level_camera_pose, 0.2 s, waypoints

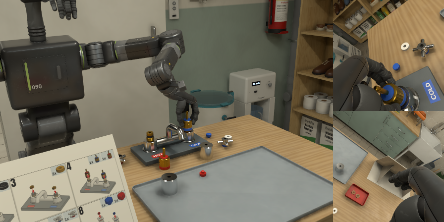R -282 62 1001, 0 100 0, 47 0 -88, 96, tips 15 -12 123, 21 106 124, 4 106 125, -13 107 122, -28 104 102. L 56 464 1148, 0 100 0, -80 0 -59, 28, tips 15 -25 125, 24 -69 125, 6 -68 127, -10 -41 66, -22 -39 60. Camera 1402, -1 34 94, 100 4 0
R430516500500600500547500412096t500500500i500500500m500500500r500500500l500500500 L514616537500600500420500441028t500500500i500500500m500500500r500500500l500500500

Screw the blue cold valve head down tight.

R429515500500600499547500411096 L514616537499600500405500470012t503473489i497516495m499512493r500500497l501500498
